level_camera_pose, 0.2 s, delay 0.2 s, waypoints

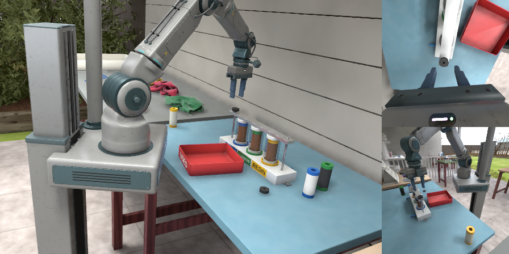R 218 321 1337, -1 100 0, -76 -1 -65, 45. Base. Camera 557, 3 34 94, 100 -7 0
R555580584499600500424499435045 B500500500

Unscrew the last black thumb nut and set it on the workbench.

R555582584499600500419499441045
